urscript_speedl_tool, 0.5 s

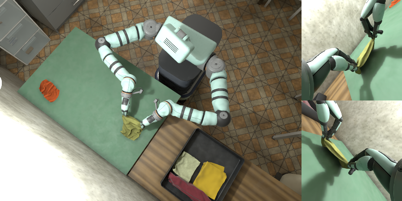R -163 1182 220, -10 92 -37, -24 -38 -89, 0, tips 15 46 102, 17 52 106, 4 29 99. L -57 1183 148, -31 92 -22, 75 38 54, 0, tips 14 -37 105, 19 -46 106, 3 -40 105. Base. Camera 1245, -1 97 25, 100 1 0

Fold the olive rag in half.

speedl(in_tool([0.029, -0.082, -0.007, 0.00, 0.00, 0.00]), a=5) # right
rq_move(255) # right
set_thumb([0.000, 0.000, 0.000]) # right
set_index([0.000, 0.000, 0.000]) # right
set_middle([0.000, 0.000, 0.000]) # right
speedl(in_tool([0.029, 0.084, -0.008, 0.00, 0.00, 0.00]), a=5) # left
rq_move(255) # left
set_thumb([0.000, 0.000, 0.000]) # left
set_index([0.000, 0.000, 0.000]) # left
set_middle([0.000, 0.000, 0.000]) # left
set_base([0.000, 0.000, 0.000])
